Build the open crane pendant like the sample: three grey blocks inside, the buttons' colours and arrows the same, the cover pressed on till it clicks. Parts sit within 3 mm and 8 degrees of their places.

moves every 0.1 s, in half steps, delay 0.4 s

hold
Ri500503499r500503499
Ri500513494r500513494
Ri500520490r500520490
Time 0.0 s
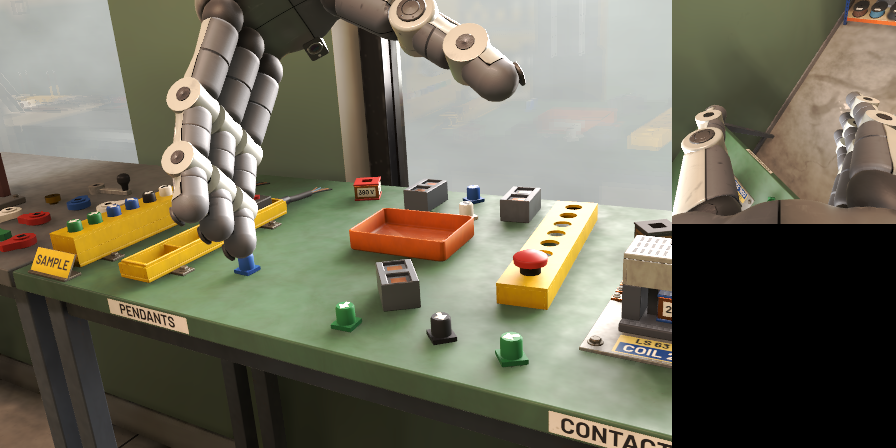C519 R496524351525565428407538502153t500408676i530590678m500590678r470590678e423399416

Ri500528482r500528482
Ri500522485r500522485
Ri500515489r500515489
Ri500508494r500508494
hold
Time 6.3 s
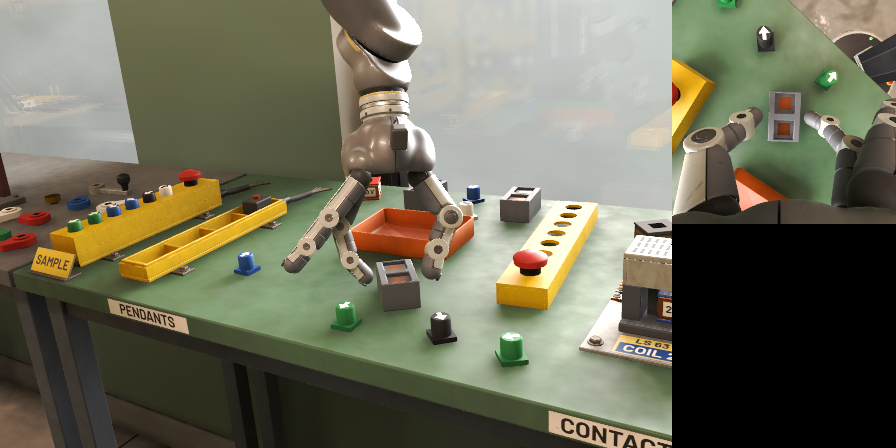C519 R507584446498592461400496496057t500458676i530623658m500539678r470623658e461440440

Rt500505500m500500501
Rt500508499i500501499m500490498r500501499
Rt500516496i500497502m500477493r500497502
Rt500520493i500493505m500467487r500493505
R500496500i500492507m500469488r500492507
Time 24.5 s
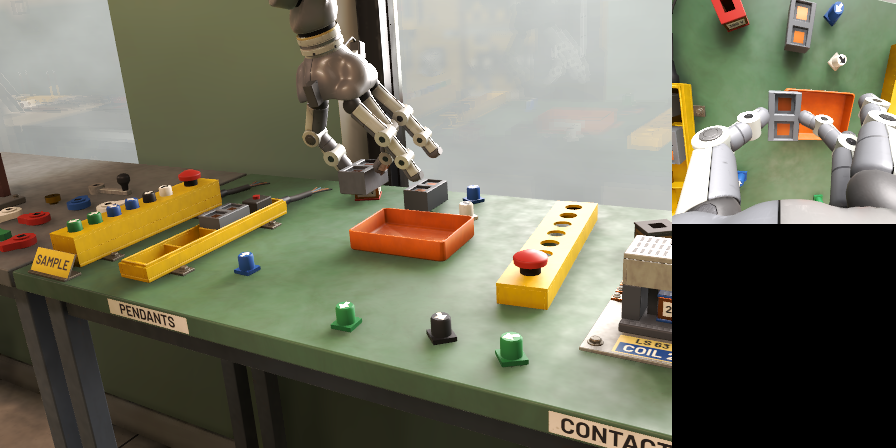C519 R497566504521596518585491448038t500469675i530604672m500530677r470598675e465431423

R395500492499502502500i500501499
R395502492499504502500
R394502491e450482535
R398504491i500498501e455486530
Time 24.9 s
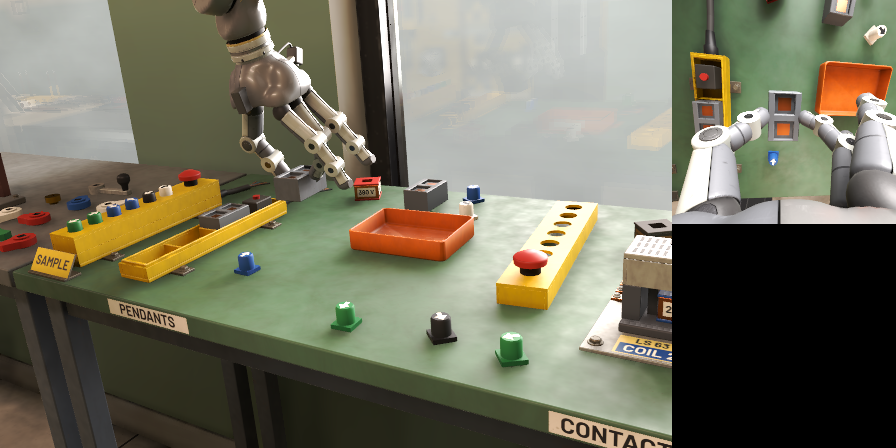C519 R474566503522596518584491446038t500469675i530601674m500530677r470595676e453420431

R406504493500502500500e457492529
R430510495
R465518497
R490518497
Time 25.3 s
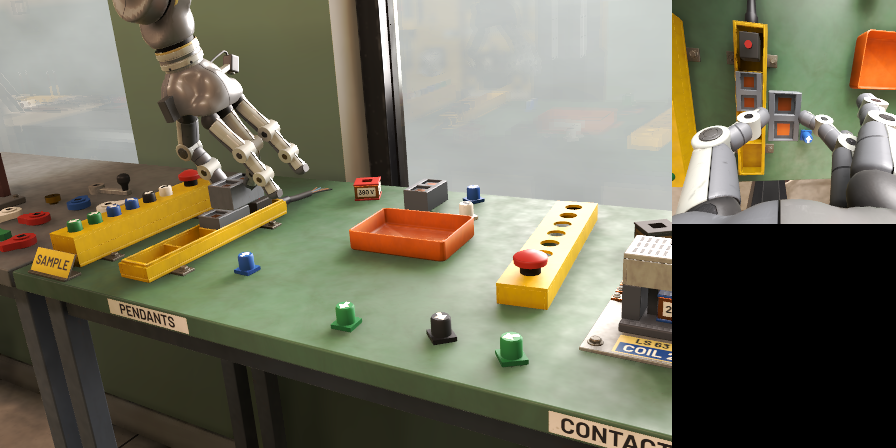C519 R450566501522596517583491445038t500469675i530602673m500530677r470595676e441414439

R498512499499500502500
R498506499
hold
R500502500
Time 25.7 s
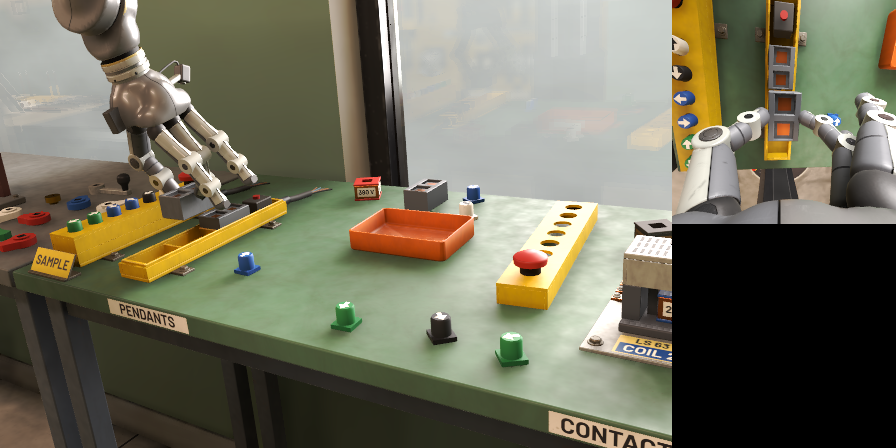C519 R435568500522596517582491444038t500469675i530600674m500530677r470595676e434414445

hold
hold
hold
R501504503494500503500
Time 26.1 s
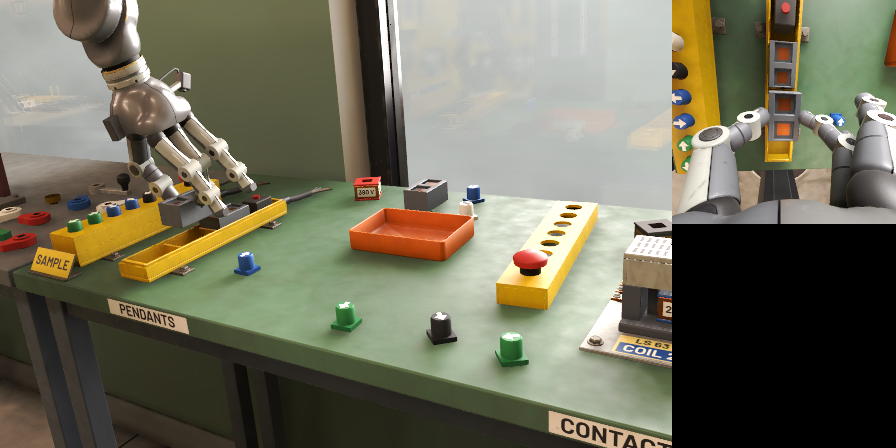C519 R434570500521596517582491444038t500469675i530600675m500530677r470595676e434415446

R501512503488500505500
R499524502488498505500
R499530502491498504500
R500524500
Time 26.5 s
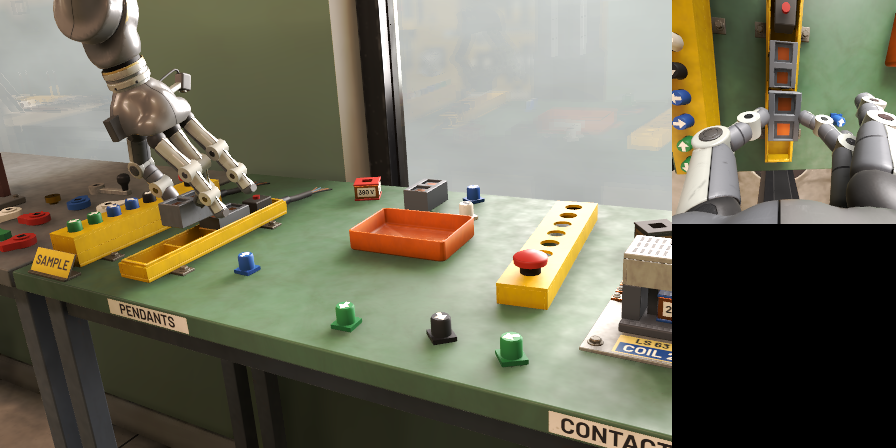C519 R434571500521596516582491444038t500469675i530600675m500530677r470595676e435416446

R502514501
R503506504
R503502504
R504500505
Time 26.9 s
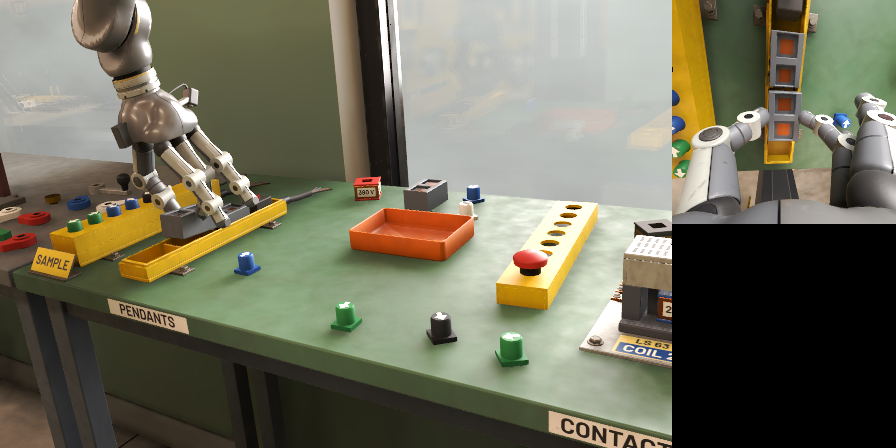C519 R434576500518598508583490446038t500469675i530600675m500530677r470595676e438421449

R504502505
R502506501505500496500
R497512496510500494500e467494519
R497516494510500494500e468498522
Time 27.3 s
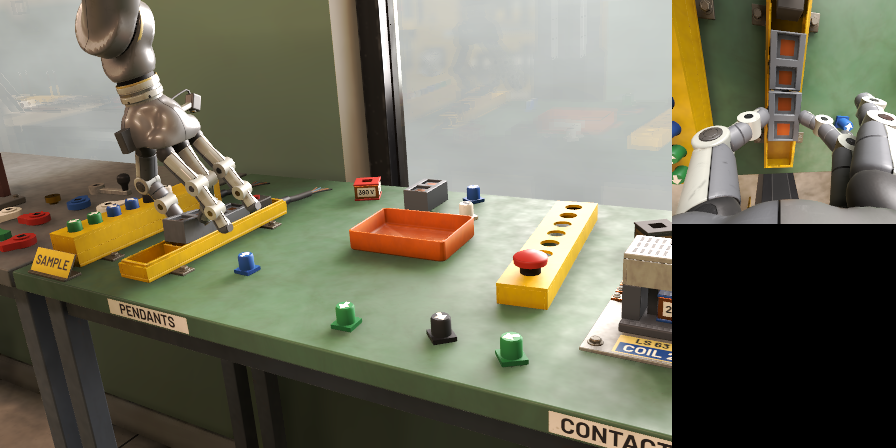C519 R435577501518598509583490445038t500469675i530600675m500530677r470595676e439423450

R495518493507500495500e481506519
R497512496e492506511
R498504499503500499500
hold
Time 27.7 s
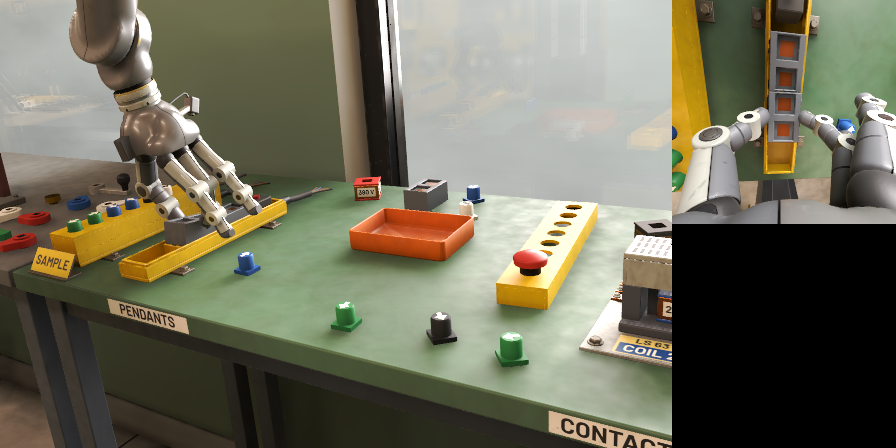C519 R435580501520597513583490445038t500469675i530600675m500530677r470595676e436423452

hold
Rt500515495i500499500m500476492
R500500500t500505499m500492498
Rt500499500i500501500m500501500
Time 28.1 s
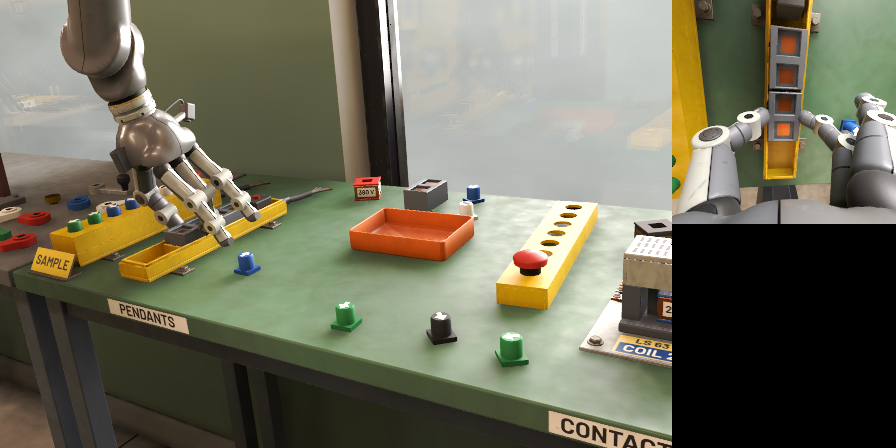C519 R434581500522596516583490444038t500469675i530600675m500530677r470595676e433423454

Rt500498500i500501500m500502500
Rt500497500m500502500
Rt500496500m500503500
Rt500492500i500512493m500506500r500514493
Ri500513492m500506500r500520489
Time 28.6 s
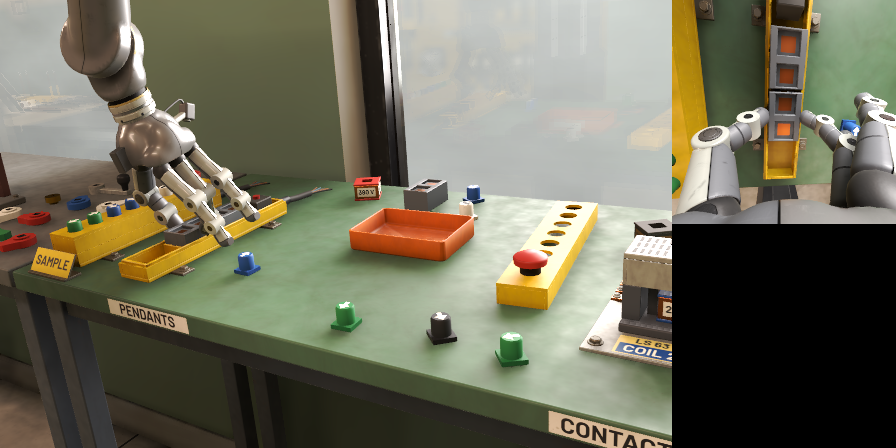C519 R434581500522596516583490445041t500468675i530600674m500532678r470595676e433423454

Ri500512492m500504500r500522486
Ri500513490r500516489
Rt500499501i500512490r500511491
R500498500r500507494
Ri500508493
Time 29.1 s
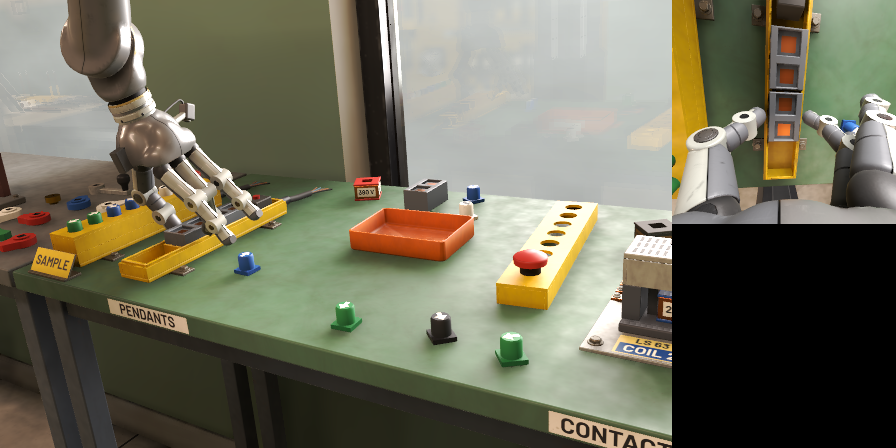C519 R434581500522596516583490445053t500462675i530609670m500537678r470606671e433423454

R500498500i500503497
R500494500i500503497r500503497
R503476499i500505496
R508458502i500503497
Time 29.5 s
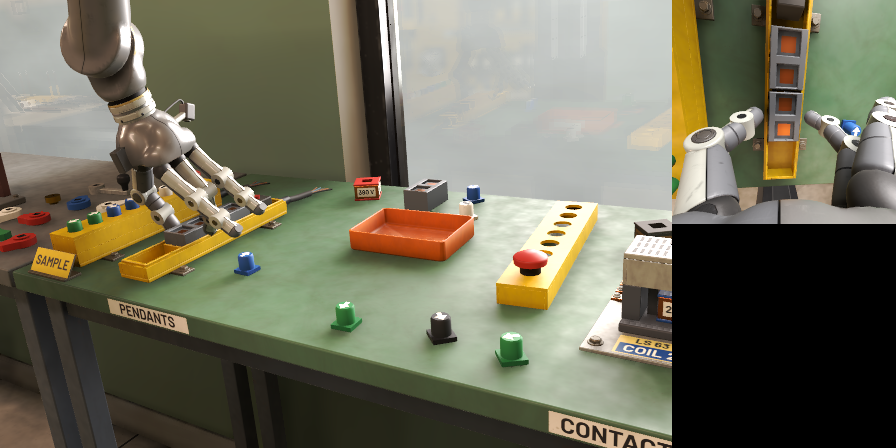C519 R434581500522596516583490445057t500459676i530619662m500539678r470620661e433423454

R540456514i500506494r500503497
R575468526503500499500r500503497
R595480530i500505496r500503497
R603488532504502500500r500503497e552514471
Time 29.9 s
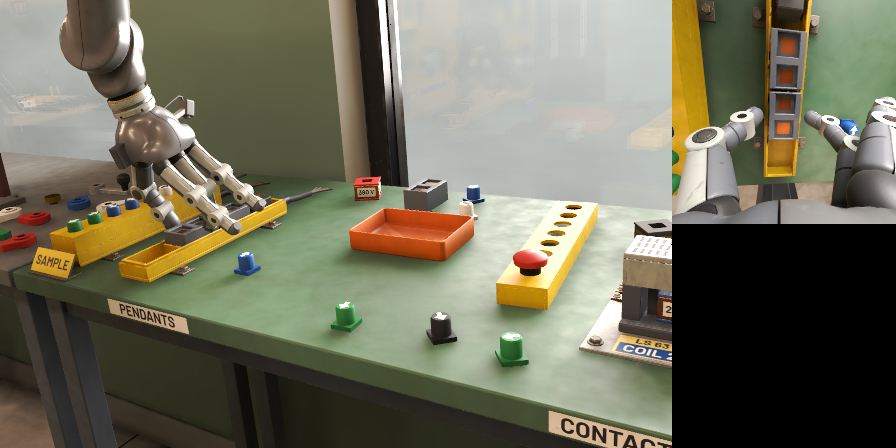C519 R435579500522596516583490445057t500459676i530618663m500539678r470619662e433421453

R602492534507502499500e558522472
R602494534507500499500i500504496r500505496
R602494534505500498500
R602496534505500498500i500503497
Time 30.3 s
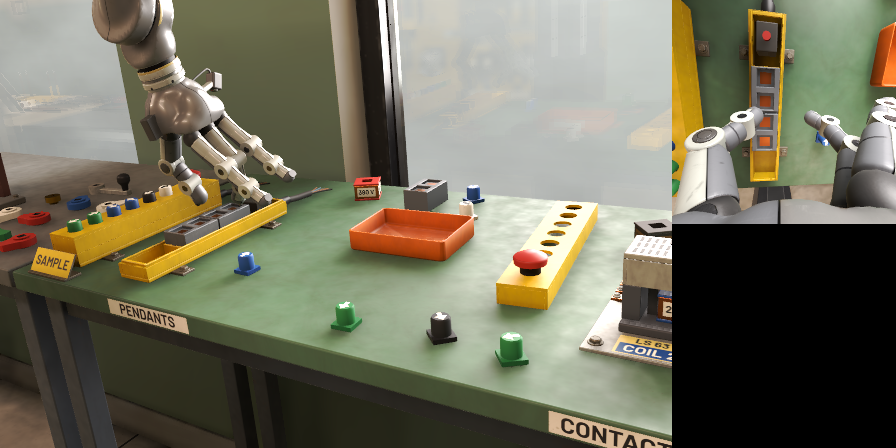C519 R449571505522596517583490445057t500459676i530619662m500539678r470617664e436418447

R600496533508500497500i500504496r500505496
R602496534508502497500i500503497r500504496
R602496534505502498500i500503497
R599498534505500498500r500504496
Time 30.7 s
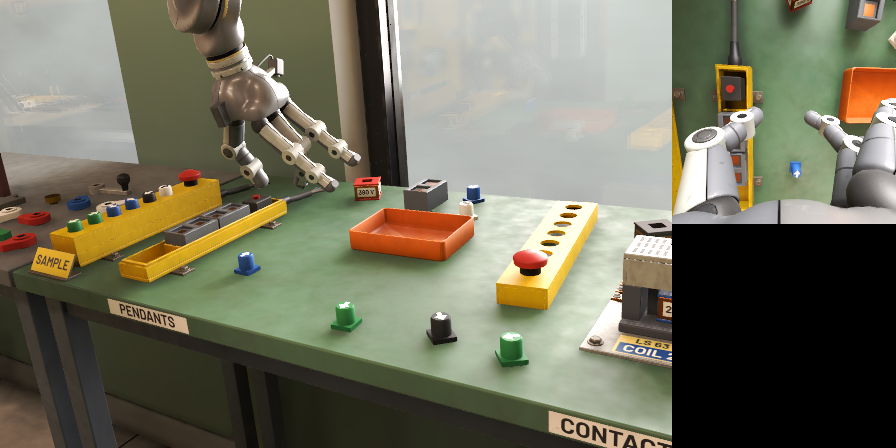C519 R471570513523595521582493443057t500459676i530622660m500539678r470618663e449424441

R602498534508500497500i500503497r500503497
R600498533508502497500
R594498532506502497500
R582500530505500498500i500503497r500503497
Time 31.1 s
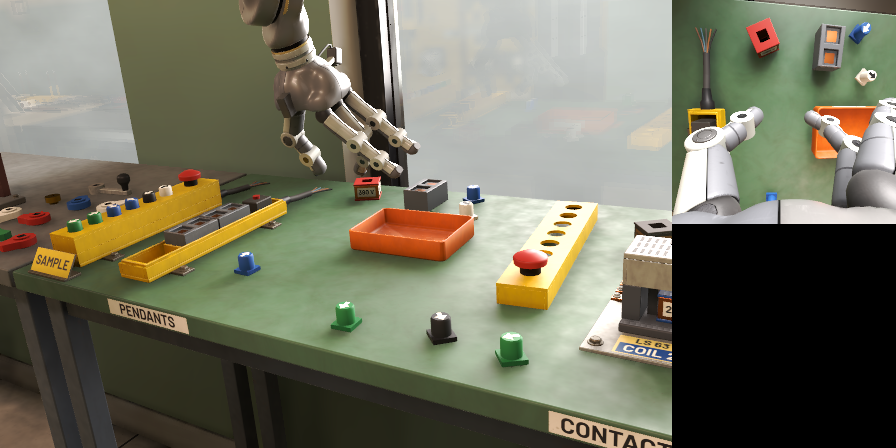C519 R494569520524594524582494443057t500459676i530621661m500539678r470621660e461435435

R553506519
R525514509i500503497r500503497
R509512505i500503497r500503497
Ri500503497r500503497
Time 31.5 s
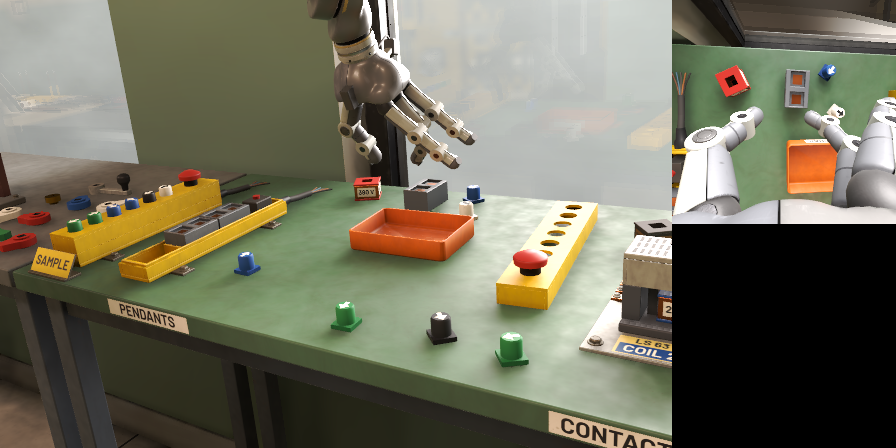C519 R517569527525593528581496442057t500459676i530620661m500539678r470620661e470449432

Ri500503497r500507494
hold
Ri500505496
hold
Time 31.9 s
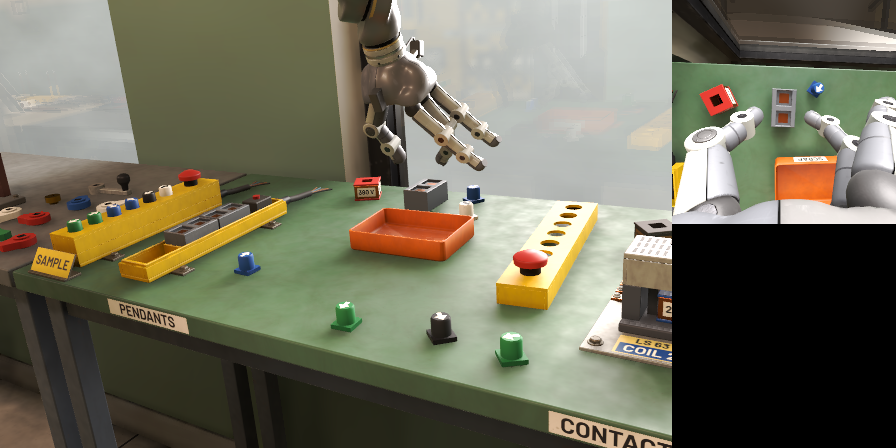C519 R525571530525592530581497442057t500459676i530618663m500539678r470618663e472457432

R501504503r500501499
R503516506i500505496
R508530511i500505496
R511542513
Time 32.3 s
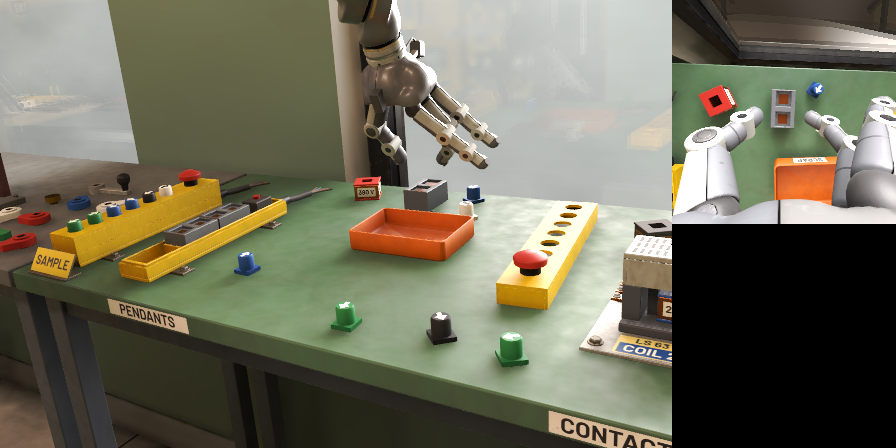C519 R525571530525592530581497442057t500459676i530616664m500539678r470624658e472457432

R511548513
R507538508
R504524505
R503512504
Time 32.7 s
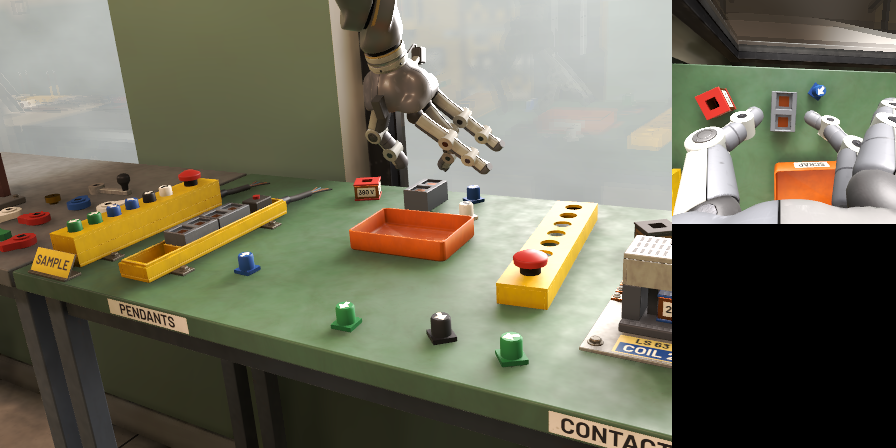C519 R525575532525592530581497442057t500459676i530622660m500539678r470625657e472461434

R501508503
hold
hold
hold
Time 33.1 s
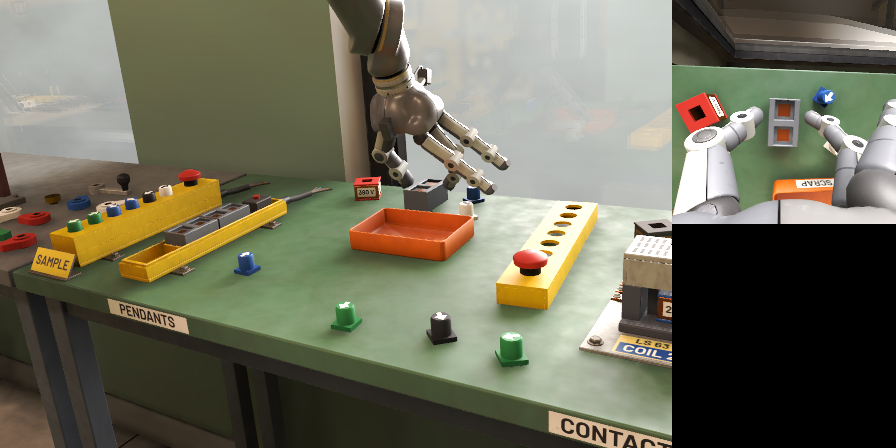C519 R527583534525592530581497442057t500459676i530625657m500539678r470625657e472470437

hold
Rt500505500m500497501
Rt500511500m500489501
Rt500506499i500498501m500493499r500499501
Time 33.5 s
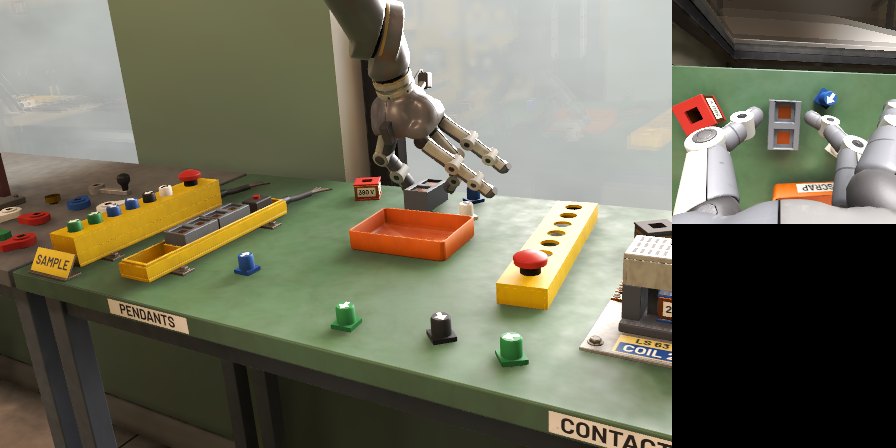C519 R527584534525592530581497442057t500459676i530625657m500539678r470625657e472471437

Rt500503500i500500499m500498500r500500499
Rt500502500i500501500m500498500r500500499
Rt500510498i500498502m500486497r500498502
Rt500518495i500496504m500473492r500495505
Rt500522493i500493506m500467488r500493506
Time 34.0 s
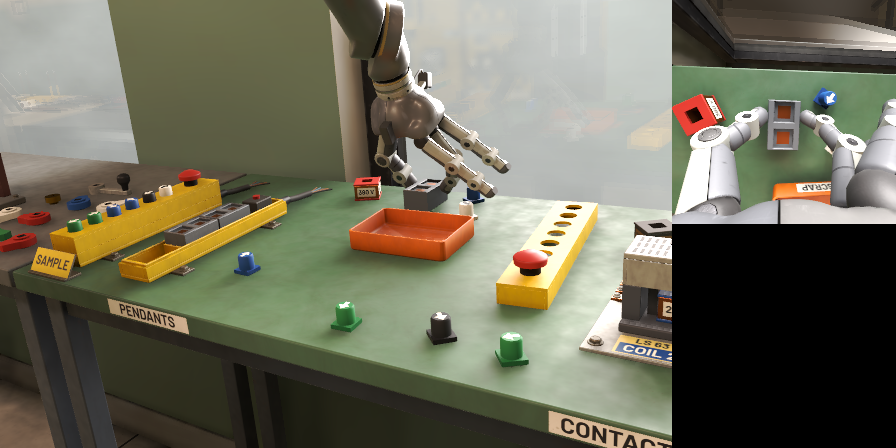C519 R527584534525592530581497442043t500466676i530623658m500532678r470624657e472470437

R500496500i500492506m500469488r500493506
R499476497t500522493i500492506m500468488r500492506
R495454497t500521493i500492506m500470488r500492506
R473442488t500520494i500492505m500470489r500492506
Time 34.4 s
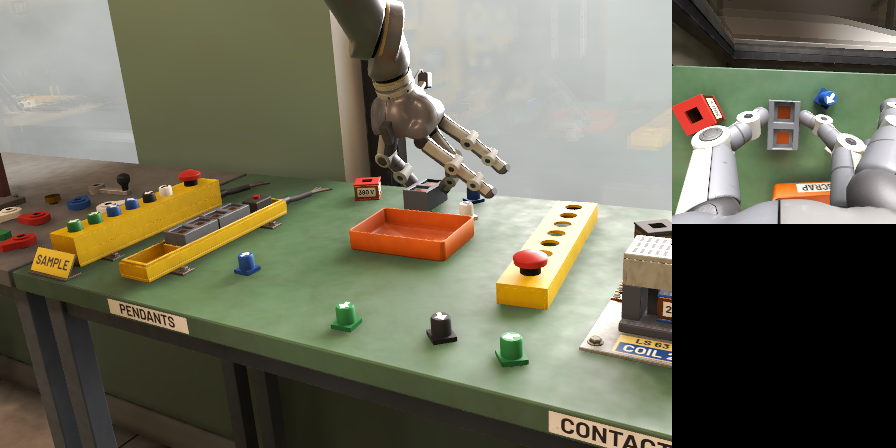C519 R527584534525592530581497442038t500468676i530621660m500530678r470622660e472470437

R448440475t500519494i500492505m500471490r500492505
R428452464i500492505r500494504e480398483
R413468459i500492505m500472490e468400492
R403482456t500518494i500492505r500496502e463410496
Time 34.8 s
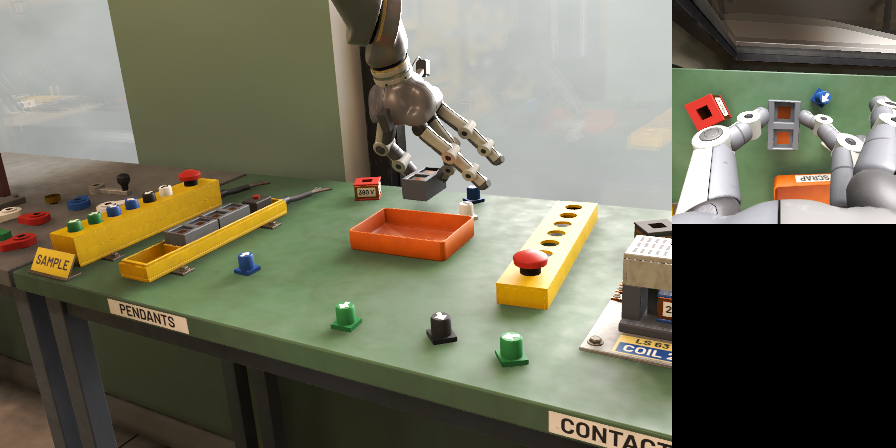C519 R526577534525592530581497442038t500469676i530612667m500529678r470612667e472466436

R402486455i500492504m500473490
R403490456
R403494456499498502500r500496502
R402496455i500497501m500472490r500496502
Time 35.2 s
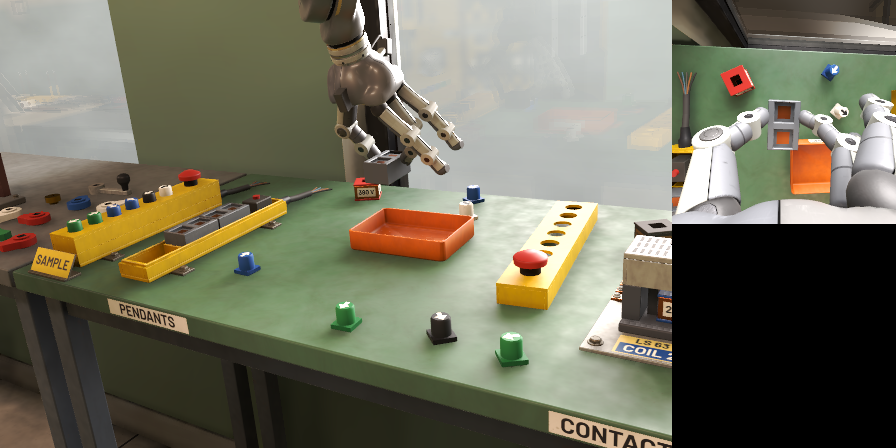C519 R509568526526592530581496442038t500469676i530603672m500529678r470606671e468445432

R403498456
R408498456t500519494r500497501e441456517
R410500457e472470494
R411502455r500497501e494482481
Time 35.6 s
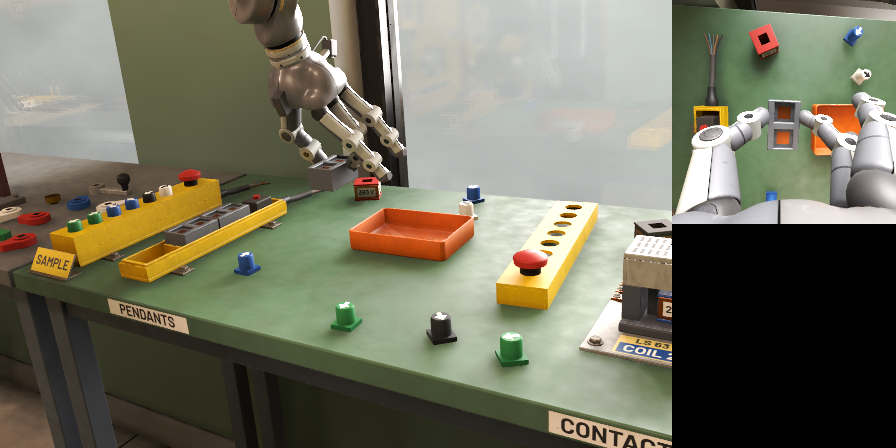C519 R488566515525592531582497442038t500469676i530596676m500529678r470601674e456427435

R406502455500498500500e499486481
R403502456e498488487
R403500456e497490494
R406502455e493494501
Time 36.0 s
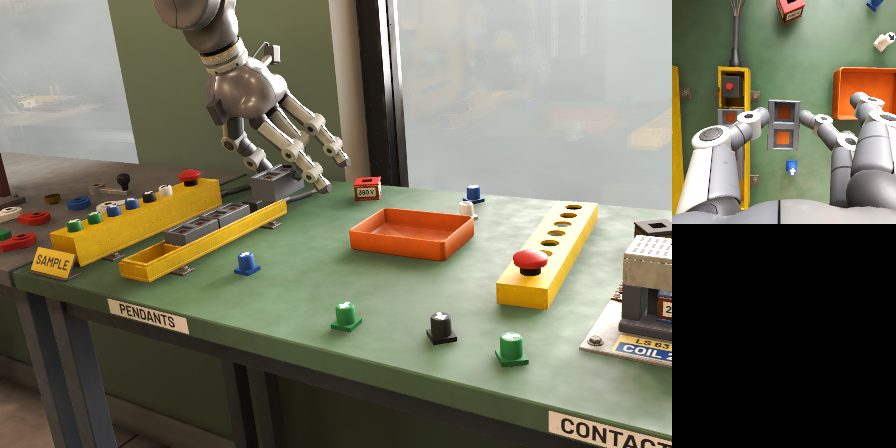C519 R467565506525592531582497443038t500469676i530594676m500529678r470597675e444416437

R406504455e491498509
R409508459e490504515
R419510464e491508520
R448514475e499514520
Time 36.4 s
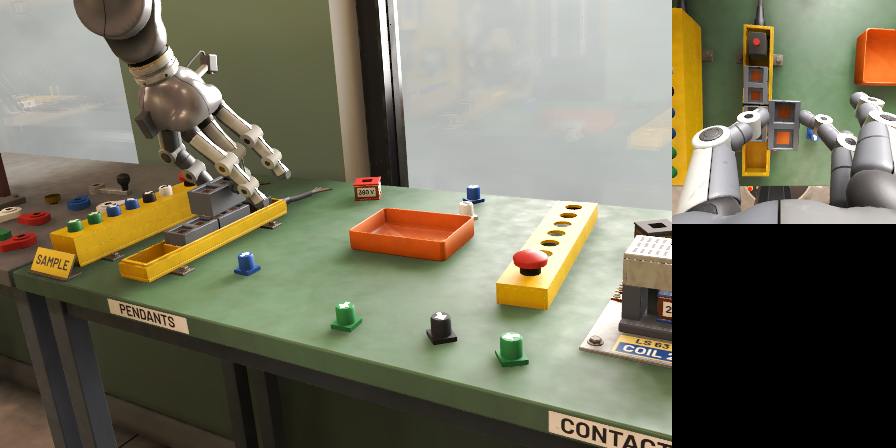C519 R446566496525592531582496443038t500469676i530594676m500529678r470596676e444413434

R477518488499498502500e509520516
R495518497
R500510500
R498504499
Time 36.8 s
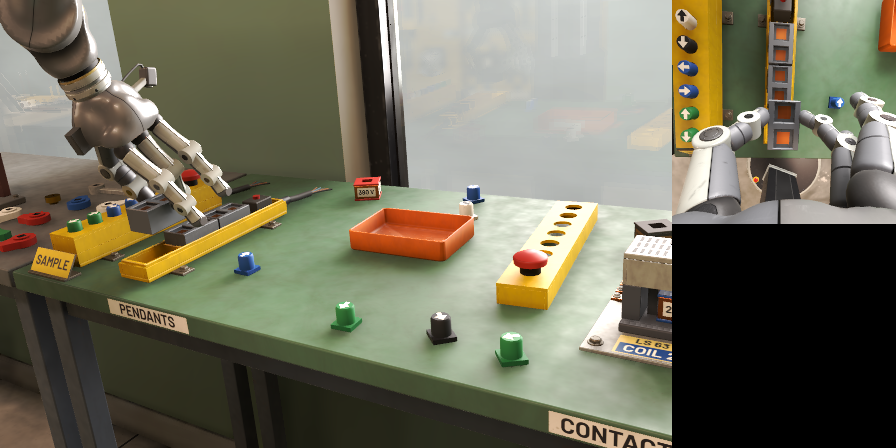C519 R427567487525592531582496443038t500469676i530594676m500529678r470596676e442414437

R498502499
hold
hold
hold
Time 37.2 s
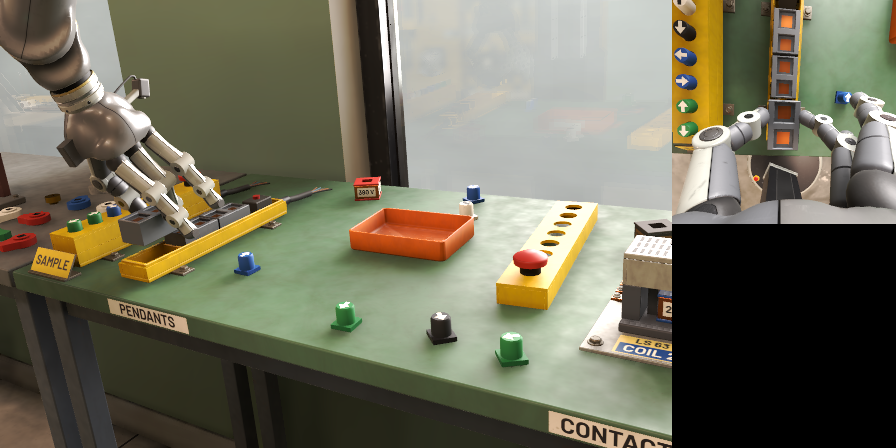C519 R425570486524592531583497444038t500469676i530594676m500529678r470596676e444418440

R503506499492500503500
R504514502487500507500
R500524504489500508500
R501532503493500505500
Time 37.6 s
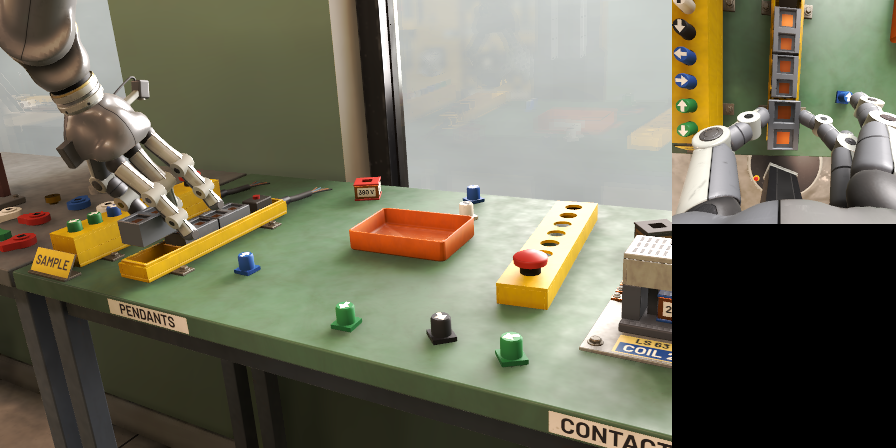C519 R425571486524592531583497444038t500469676i530594676m500529678r470596676e444418440

R502526501496500503500
R501516498
R502506501
R503500504
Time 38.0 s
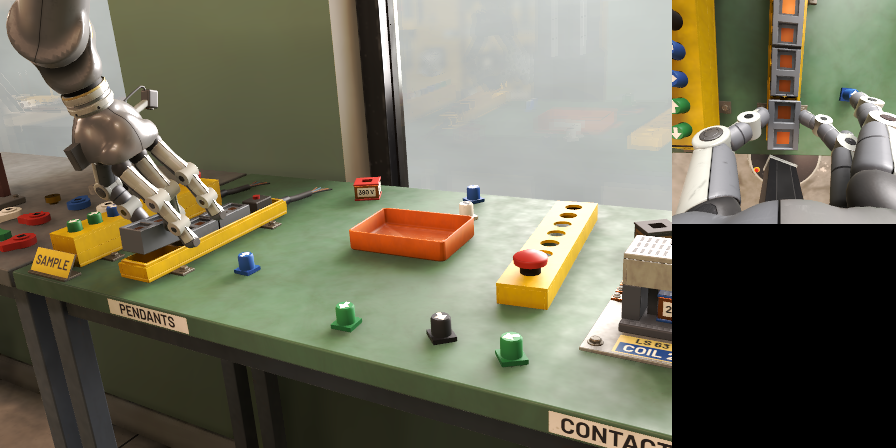C519 R426575487520595524583496444038t500469676i530594676m500529678r470596676e443419442

R503500506
R504502505
R501506498505500496500
R498512495510500494500
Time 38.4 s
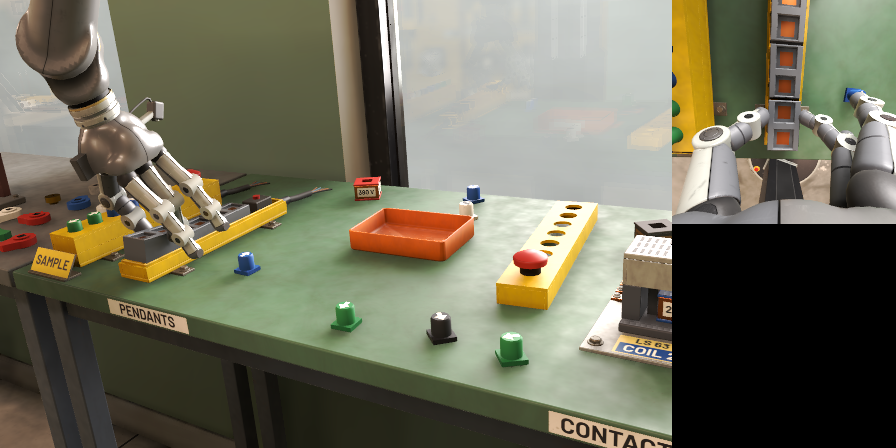C519 R426578487520595523583496444038t500469676i530594676m500529678r470596676e444423445

R498516495510500494500
R497518496507500495500
R497512496505500496500
hold
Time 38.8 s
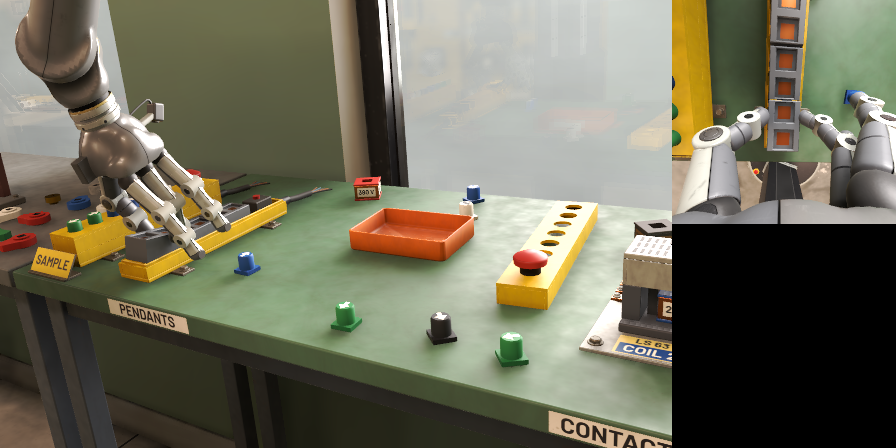C519 R426579487521594525583496444038t500469676i530594676m500529678r470596676e445424445

hold
hold
Rt500509498m500485496
R500502500t500499500m500499500
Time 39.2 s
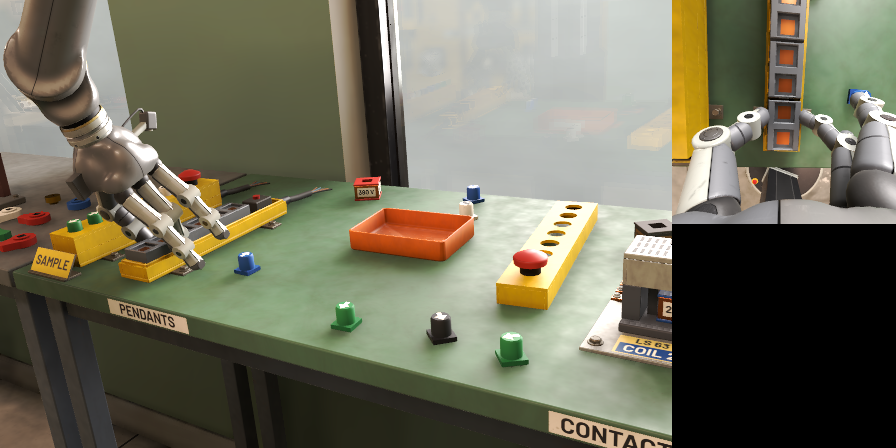C519 R426582487525592530583496444038t500469676i530594676m500530678r470596676e449430447

Rt500498500m500501500
Rt500497500m500502500
Rt500497500m500503500
R500500500t500492500i500509496m500508500r500508496
Ri500519490r500517491
Ri500520489m500505500r500517490
Ri500517489r500516489
Rt500499500i500513490r500513490
